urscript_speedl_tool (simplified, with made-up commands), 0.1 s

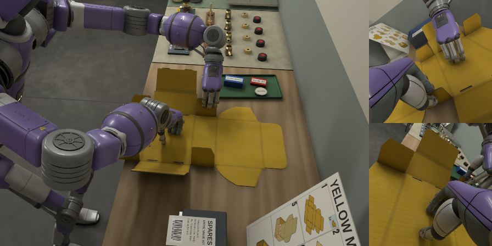R -49 795 730, 0 100 -1, 42 0 91, 36, tips 16 18 126, 21 69 126, 4 70 126, -12 69 122. L 79 756 842, -5 99 -9, 2 10 100, 0, tips 15 -37 124, 21 -51 126, 4 -54 125, -13 -54 122. Base. Camera 813, 1 71 70, 100 -1 0

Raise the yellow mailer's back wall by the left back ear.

right: speedl(in_tool([0.000, 0.000, 0.000, 0.00, 0.00, 0.00]), a=5)
right: rq_move(160)
right: set_thumb([0.000, 0.018, 0.001])
right: set_index([0.000, 0.000, 0.000])
right: set_middle([0.000, -0.011, -0.013])
right: set_ring([0.000, 0.000, 0.000])
left: speedl(in_tool([0.004, 0.000, -0.006, 0.04, -0.01, 0.01]), a=5)
left: rq_move(255)
left: set_thumb([0.005, -0.014, -0.007])
left: set_index([0.000, 0.011, -0.006])
left: set_middle([-0.002, 0.011, -0.002])
left: set_ring([0.004, 0.012, -0.002])
set_base([0.000, 0.000, 0.00])
